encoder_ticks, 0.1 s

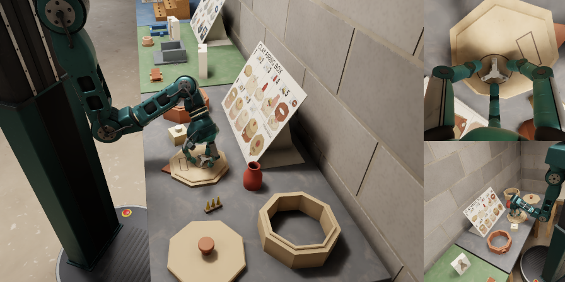R joints -32 -1 120 -35 -96 -129, 374 108 35, 0 0 -100, -86 51 0, 49, tips 0 -33 152, 28 16 153, -28 16 153. Torso joints 656. Base. Camera 668 -616 725, -27 74 -62, 94 34 -1
1688,2035,3417,1651,952,582,49,0,-33,152,28,16,153,-28,16,153,656,0,0,2048

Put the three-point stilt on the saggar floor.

1688,2032,3408,1651,962,589,50,0,-33,153,29,17,153,-30,17,153,676,0,0,2048
